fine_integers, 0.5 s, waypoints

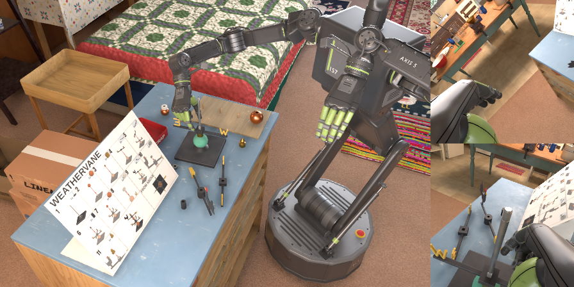R 516 -284 141, -24 35 -91, 81 59 1, 35, tips 15 12 124, 15 81 125, 6 43 74, -10 40 66, -22 39 60. L 383 179 390, 0 0 -100, -95 -31 0, 96, tips 15 12 123, 21 -106 124, 4 -106 125, -13 -107 122, -28 -104 102. Base. Camera 1077 639 1059, -42 -59 -69, -81 58 -1
51555,-28359,14124,-12460,-24489,-2907,3508,1459,1221,12406,1521,8119,12513,610,4338,7392,-965,4013,6589,-2158,3926,5957,38281,17856,38966,25456,-18408,8,9600,1504,1196,12309,2111,-10565,12424,398,-10618,12530,-1255,-10691,12154,-2814,-10436,10223,0,0,0

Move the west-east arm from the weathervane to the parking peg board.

50891,-27600,11086,-12478,-24564,-2997,2595,1521,1830,12407,1521,7327,12515,665,4318,7397,-967,4029,6537,-2137,3925,5886,38291,17858,38956,25457,-18411,8,9600,1502,1195,12310,2112,-10563,12425,398,-10616,12531,-1257,-10692,12153,-2815,-10435,10223,15,-11,-2
